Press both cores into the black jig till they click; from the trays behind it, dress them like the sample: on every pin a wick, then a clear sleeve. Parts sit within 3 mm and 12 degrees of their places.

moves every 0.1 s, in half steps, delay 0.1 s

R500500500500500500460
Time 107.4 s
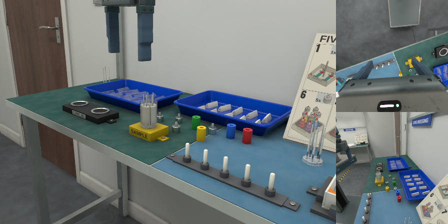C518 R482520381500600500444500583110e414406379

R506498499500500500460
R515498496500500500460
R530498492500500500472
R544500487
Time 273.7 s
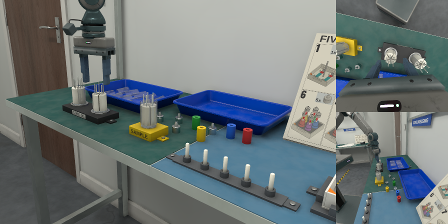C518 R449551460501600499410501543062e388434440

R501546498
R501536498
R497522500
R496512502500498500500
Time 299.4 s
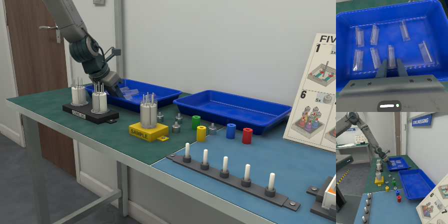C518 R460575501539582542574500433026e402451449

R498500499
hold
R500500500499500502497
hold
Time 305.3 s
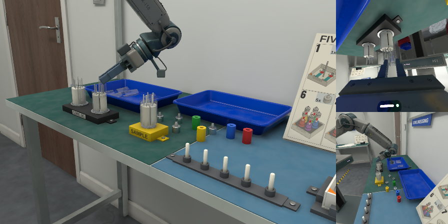C518 R453548457420557480523497403020e449463419

hold
hold
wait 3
R498486499
R500474500501498498500
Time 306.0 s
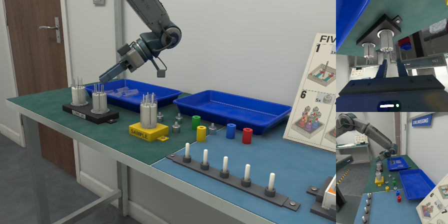C518 R453548457420557480523497403026e449462419

R504466505504492491500
R508468516508482481507
R519476536517468466500
R530486554524456450500
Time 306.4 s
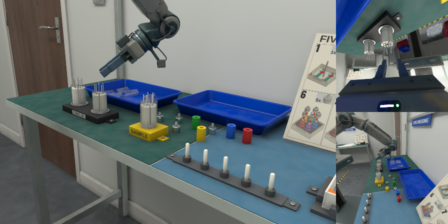C518 R454541459428565476531499405033e444455420

R541496569532450439500
R547502581538448431500
R553510587543450427500
R556518590546454427500
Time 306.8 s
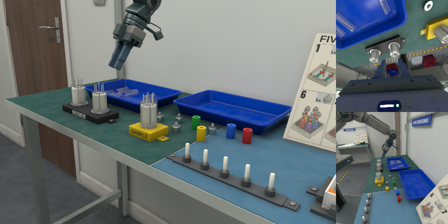C518 R463541474473593476562498421033e432444425

R554526586549462432500e456454496
R552530582551470436500
R547536576554478445500
R540544571556484454500
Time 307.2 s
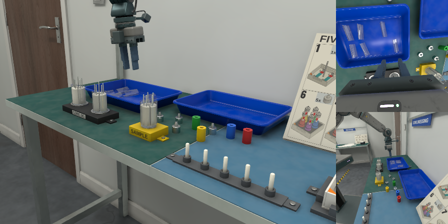C518 R474546492522597508577488437033e423438426

R535556560556488467500
R530562551556492477500
R524564535548496485500
R516562522536498491500
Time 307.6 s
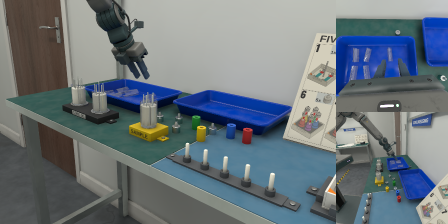C518 R481557504540580545580494440033e417445437

R511550508522500496500
R507536500511500498500e506534519
R503518500e504516508
Re502506504
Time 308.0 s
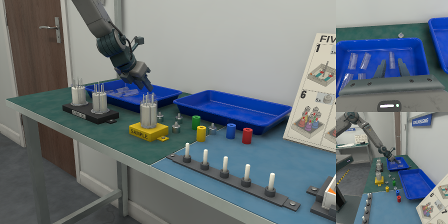C518 R483566506542572556580500440033e417453442

hold
hold
hold
R498512499
R498522499
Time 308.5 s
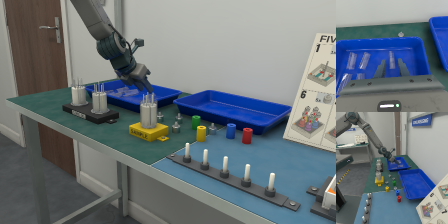C518 R483567506542572556580500440033e417453443

R499532502500498500500
R499534502500498500492
R498532499
R500522500
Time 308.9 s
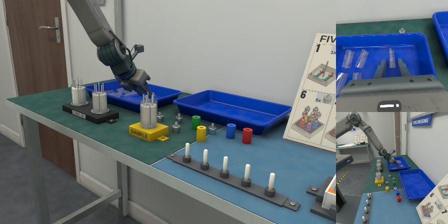C518 R482574506541572556581500441025e418458446

R500512500
R500506500
hold
hold
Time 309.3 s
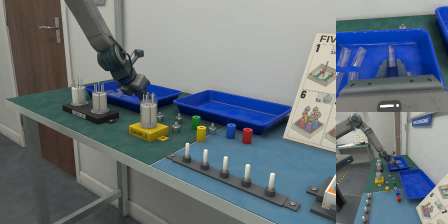C518 R482575506541572556581500441025e418460446

R500502500500500500497
R500500500500500500496
hold
R500500500499500502497
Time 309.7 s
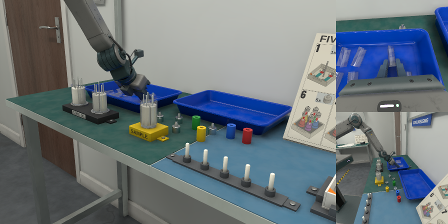C518 R482575506542572556581499441022e417460446

hold
hold
hold
hold
R500492500502500501500
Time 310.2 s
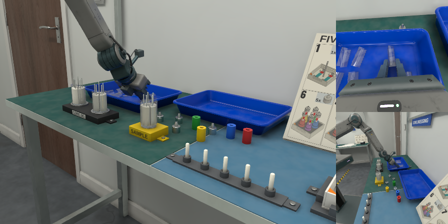C518 R482575506541572556581500441021e418459446

R498482499503502500500
R496466499506510502500
R491454499511520505500
R482438497520536510500e451458499
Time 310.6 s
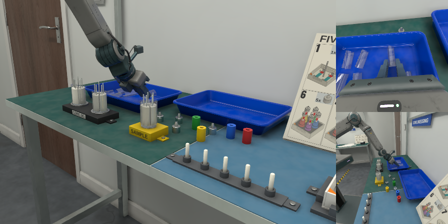C518 R481569506544570556576504435021e415455445

R473432493531550512500e426456506
R461430492543566516500e403462514
R454436489553574519500
R449444488561578522500
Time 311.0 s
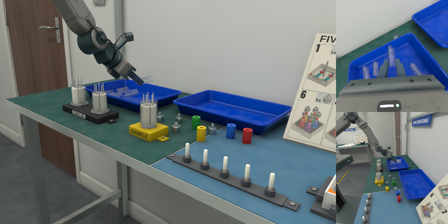C518 R474555505560560553541533415021e397447447

R451452486565576522500
R451458486570574523500
R450462484571572524500e446484496
R451464482574570527500
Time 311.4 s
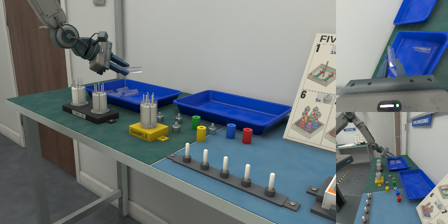C518 R463546502577548543491575434021e382443448

R452466480576566525500
R452468480577564526500
R451470479577564526500
R454472474577564526500
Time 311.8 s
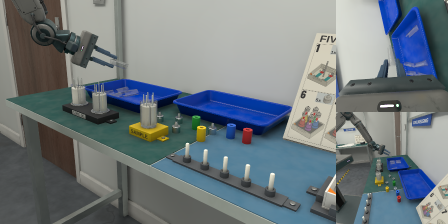C518 R452538498586542528455589504021e377438445

R454474472577564526500
R454476472577566526500
R454478472574566527500
R455484470571570524500
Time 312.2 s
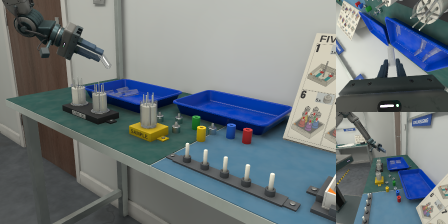C518 R444534493588546513456566562021e375433440

R456486468568572525500
R456492468564574524500
R460496466561576522500
R465502470553574519500
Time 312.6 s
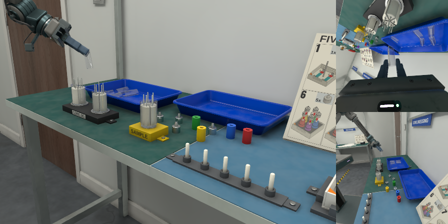C518 R435532486581558493493522597021e375429437

R469506475544566517500e504496495
R477510481531552512500
R484512488521538508500
R493514493511524505500
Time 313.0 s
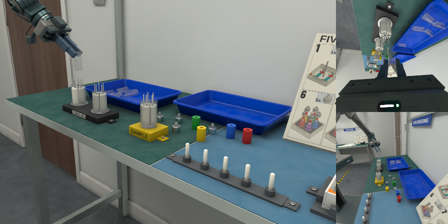C518 R429534482569569479532497595021e376429436

R498510496506512502500
R501506498502504501500
hold
hold
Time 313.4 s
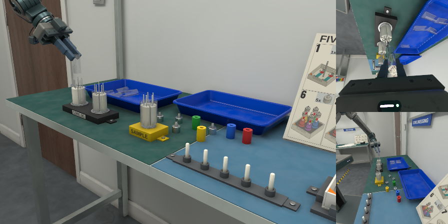C518 R429535482568570477536496593021e377430437

hold
hold
R500504500500498500500
R500510503500496500500
R500518503498494499500
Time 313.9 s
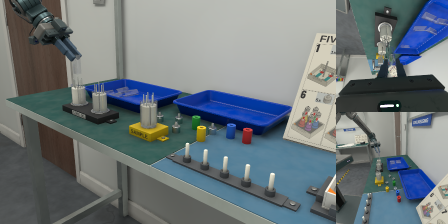C518 R429536482568570478534496594021e377430437

R500522503
R502528501
R503532500
R501528498
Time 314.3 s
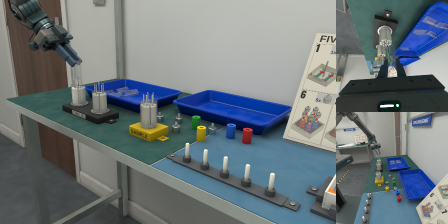C518 R429542483569569479533496594021e376433440

R500520500
R500512497500494500500
R501510496500490500500
R501506496502492501500
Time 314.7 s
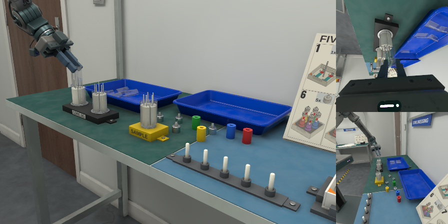C518 R429545482570569481529496596021e376434441

R501506496502496501500
R501508498
R500510500
R500510500500506500500
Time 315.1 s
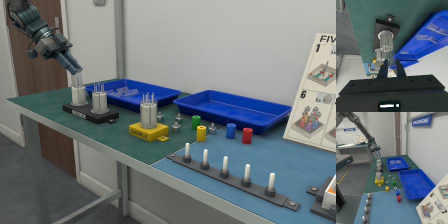C518 R430547482570570483527496596020e376435442

R500508500500512500500
R500508500500514500500
R500506500500514500506
R500504500
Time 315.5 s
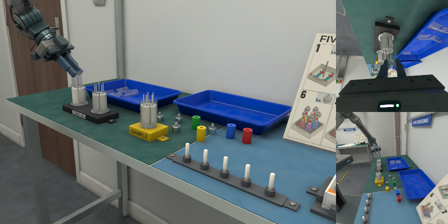C518 R430548482568570477536496593026e377437444

hold
hold
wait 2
R500486500
R503472500500502500500e495484486
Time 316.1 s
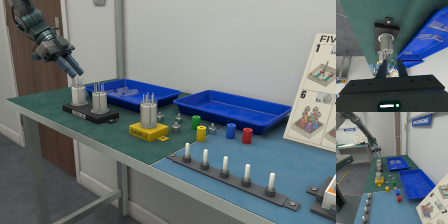C518 R429548482568570476537496593026e377437444

R510464500513508499500
R519468501528516498506
R540478502550528499500
R562488503568540502500
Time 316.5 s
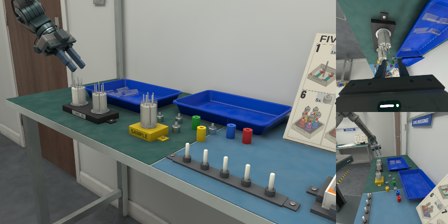C518 R432542482567572480544483588032e377431439

R576498503580548509500
R584504504585552512500e522480476
R588512504585556519500e524490488
R587518506583556525500
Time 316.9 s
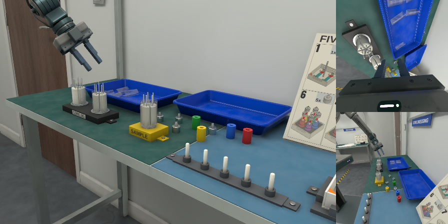C518 R450542483558582506574445539032e382427434

R588524504578556532500
R584530504571554534500
R575534505563550536500
R565538505554546534500
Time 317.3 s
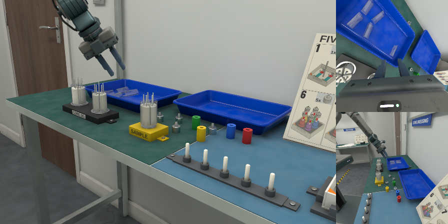C518 R467548483545584529589459480032e398430433

R558544505547542534500
R550552502543536533500
R539560501533530529500
R526562502525524523500
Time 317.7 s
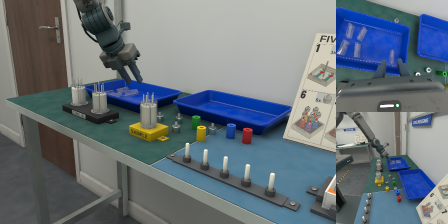C518 R477557483537583542586487450032e420436428

R512550504514514515500
R504536501507506507500
R501518498
R498506499
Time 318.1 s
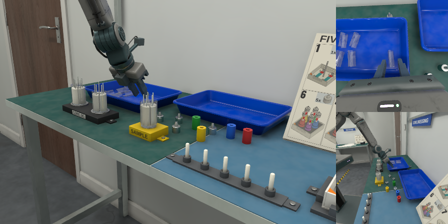C518 R480567483533582547581500442032e426443429

hold
hold
hold
R498510503500498500500
R495522504500494500500
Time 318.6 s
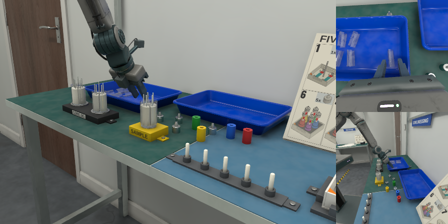C518 R480567484533582547582500442032e426443429

R496532502
R500534500500498500493
R498530499
R500522500
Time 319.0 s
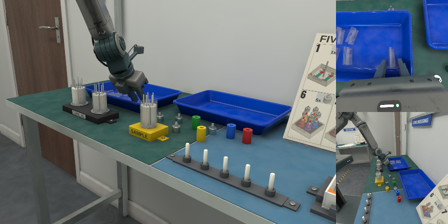C518 R479573484532582548583500444025e427448432

R500514500
hold
R500504500
hold
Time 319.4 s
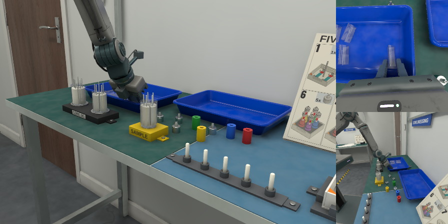C518 R479575484532582548583500444025e427449433

hold
R500502500500500500497
R500500500
R500500500499500502497
hold
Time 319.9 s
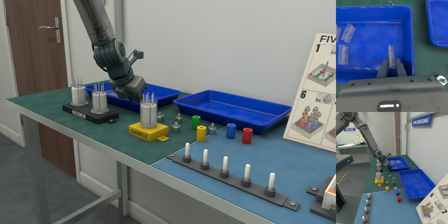C518 R479575484532582548583500444021e427449433

hold
hold
hold
R500492500
R498482499
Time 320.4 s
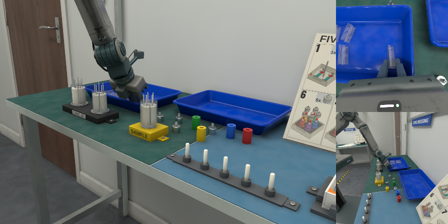C518 R479575484532582547583500444021e427449433

R497460498495500496500
R495442494489500495500
R484418488475500490500
R476406478463502486500
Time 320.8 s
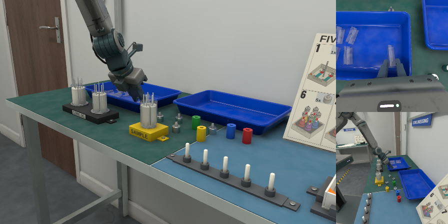C518 R478566483534584543583495444021e421439430

R467402471447504484500
R460410466433504486500
R460422463425504495500
R458436462422502503500
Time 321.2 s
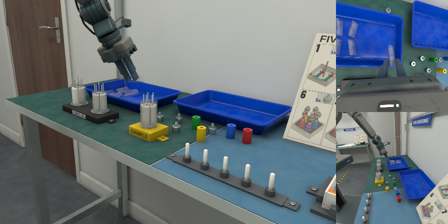C518 R471547477543590508580466451021e408429427

R457450461418502515500
R455458463415502525500
R455466463416502538500
R458474462420500549500e549584548
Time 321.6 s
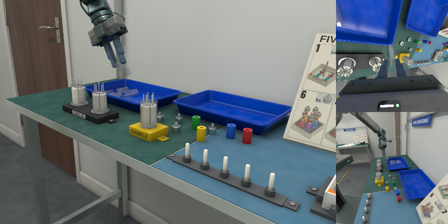C518 R463536470532584457585454473021e411437434

R461482465432500557500e556588538
R469492468445502559500
R479502475461502551500
R486510482476502540500
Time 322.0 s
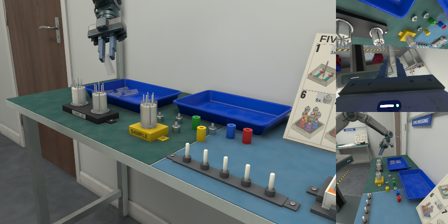C518 R455533463502564423598482488021e421453440

R493512490488500523500
R496510495493500513500
hold
hold
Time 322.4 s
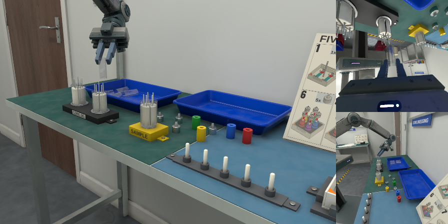C518 R454535462493557418599496489021e424458442

hold
hold
hold
R501508498500504500500
R503516500500508500500
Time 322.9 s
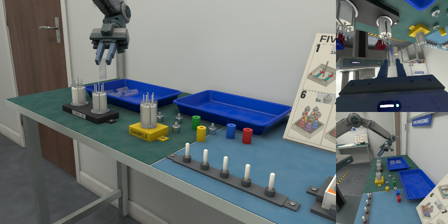C518 R454536462492557418599496488021e424458442

R506522499
R503524500500504500500
R500526500
R500528500
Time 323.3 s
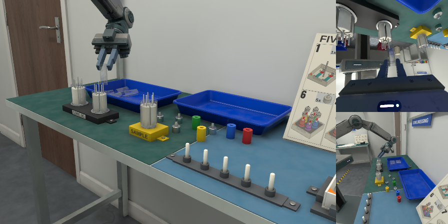C518 R454541462489557418599496484021e426462443

R500524500
R498518499500502500500
R498512499500506500500
R497508498500510500500
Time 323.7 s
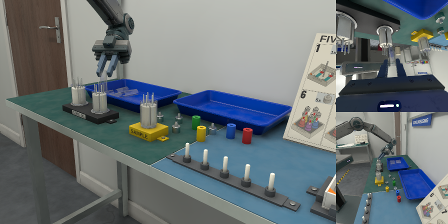C518 R454545462488557419598496483021e427465443

R498506496500510500500
R497506498500506500500
R498508499
R500510500
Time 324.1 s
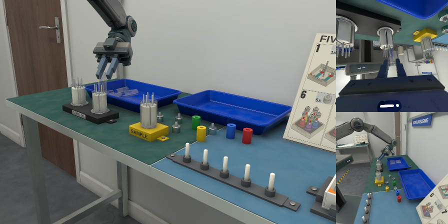C518 R454546461484557419597496478021e428466443

R500508500500494500500
R500504500500486500500
R500500500500482500500
R500500500500482500506
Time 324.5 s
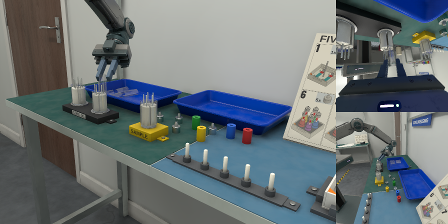C518 R454547461491557418599496487021e426466444

R500500500500488500500
hold
hold
hold
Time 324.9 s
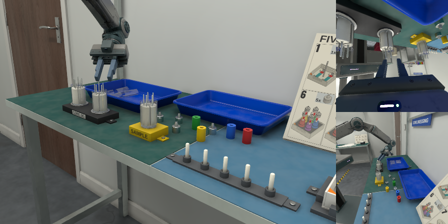C518 R454547461495557418600496491027e425465444

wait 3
R500486500
R500474500501500498500
R500466507507496490500
R499470519516492482506
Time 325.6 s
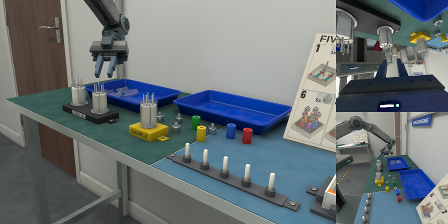C518 R454542462499560420599492492027e424461443

R497478545529488469500e456438493
R495490565547484460500e443426491
R493502584566484454500
R493510591582486455500
